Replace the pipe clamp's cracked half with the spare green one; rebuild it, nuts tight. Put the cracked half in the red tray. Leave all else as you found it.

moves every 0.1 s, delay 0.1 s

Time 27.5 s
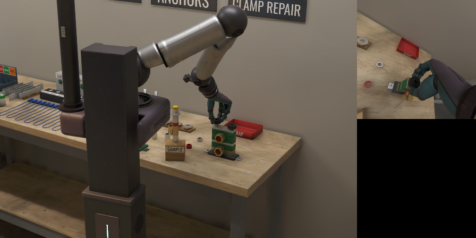C522 R540709766500600499557501582027t515524624i524566625m506566625r490542557l478542552e542592684

R499499498501429500500t501516496i499492498m500494498l500500499
R499499498501429500500t501514497i499493498m500495498
R499499498500428501500t500511498m500496499e494495528
R499499498500428501500t500510498i499495499m500497499
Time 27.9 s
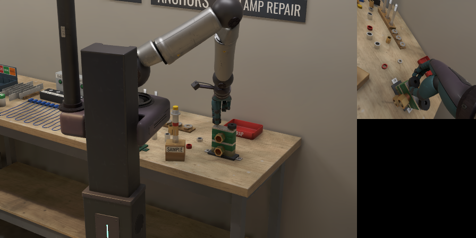C522 R540709766501600500493500600027t515524624i524566626m506566625r490543556l478542551e539587685

R499499498500429501500t500509498
R500499498500435501500t501508498
R500499498499443500500i499495499m500497499e503521533
R500499499499456500500
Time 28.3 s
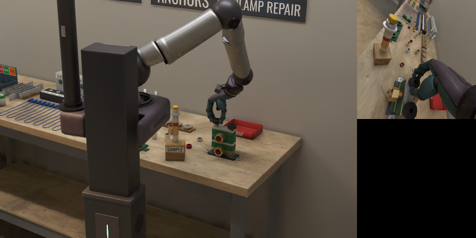C522 R540709765500600501426500568028t515523624i524567626m506567625r490543556l478542551e540590694

R500499499499468500500t501510498i499493498m500495498
R500498500500481500500t501512498i499492498m500494498
R500496499t501513497
R500492500i498492498m500493498
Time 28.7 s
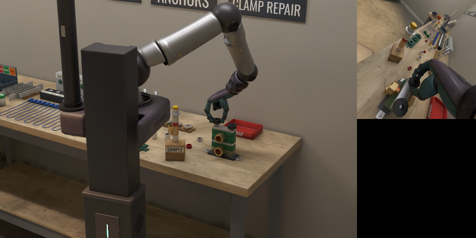C522 R540708765500600500408500538027t515524624i524567626m506567625r490543556l478542551e540594701

R499489500t502512497m500494498
R499487500t502510498
R498487500i499493498m500495499
R499490500
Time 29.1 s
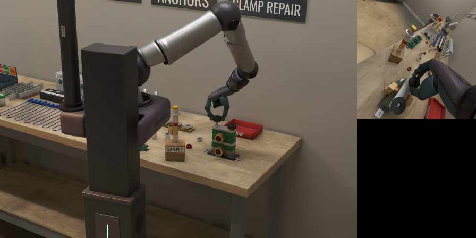C522 R540705765501600500407500537028t515524624i523567626m506567625r490543556l478542551e539592701

R499493500m500496499
Rt501510498
Ri499494498
R499498499t500509498
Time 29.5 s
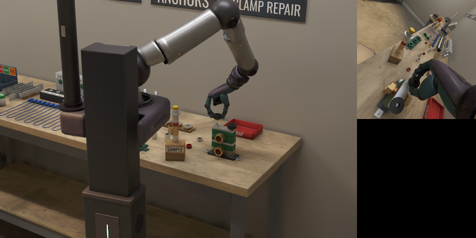C522 R540703765501600500407500537028t515524624i523567626m506567626r490543556l478542551e539591701

hold
Rt501512497i499493498m500495498
Rt501515497i499492499m500494498
R499499500500501500500t502516496i499491498
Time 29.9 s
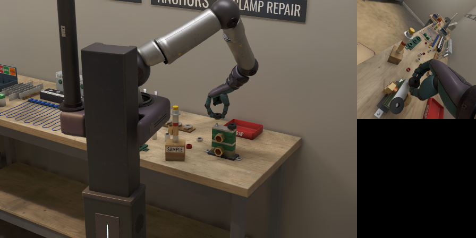C522 R540703765500600500407500537027t515524624i523567625m506566625r490543556l478542551e539591701

R502496503500507500500t502517496m500493498
R505493507500516500500t501514497i499492498m500494498
R510496514500531500500t501512497i499493498m500495498
R513502520500546500500t501510498i499494498m500496498
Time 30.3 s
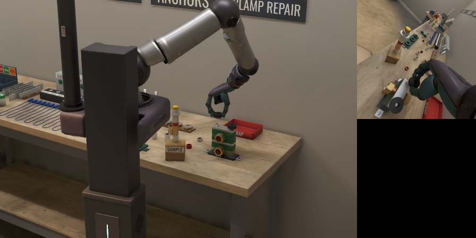C522 R541702767500600500411500546027t515524624i524566626m506566625r490543556l478542551e538591700

R515509523500558500500t501509499m500497499
R516512523500566500500
R515513521501570500500t501513497m500495498
R514514518501572500500t501512498
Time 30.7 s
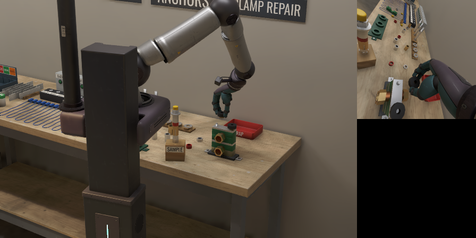C522 R546705775500600499462500593028t515523624i524566625m506567625r490543556l478542551e538587697

R513514516500573499500t501510498m500496499
R512514515500573499500t501509498i499495499m500497499e496504518
R511514515500573499500t501508498e496510528
R511515513500573499500e495516537
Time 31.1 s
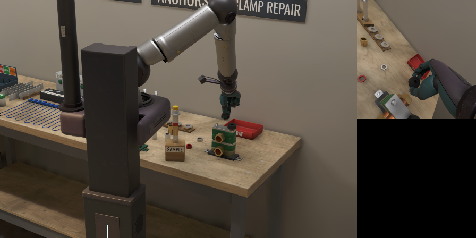C522 R551710781500600500539500592028t515524624i524567625m506567625r490543556l478542551e536588702

R510516512499573499500e492521547
R509517513499573499500t501512498i499493499m500495499e489528554
R508518513499572500500t501515497i499492498m500494498e488535556
R507520513499572500500e487544555
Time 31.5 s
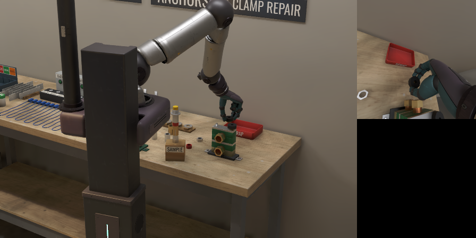C522 R554714785500600500589500545028t515524624i523567626m506567625r490543556l478542551e535593712

R507523513499572500500t501512497i499493498m500495498e486553554
R506527512499572500500t501509498i499494499m501497499e485563551
R504533511499569500500t501507498i499495499
R502540509499562500500t501507499i499496499m500498499r500500501
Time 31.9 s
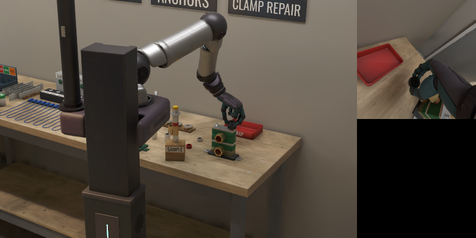C522 R558722790500600501595501469028t515524624i524567626m506567625r490543556l478542551e531607728

R500544505499544500500t501506499l501500501
R500544501t501510498i499495498m500496499
R500536499t502512498i499494499
R500527498t502514497i499493498m500495498r500500499l500500499
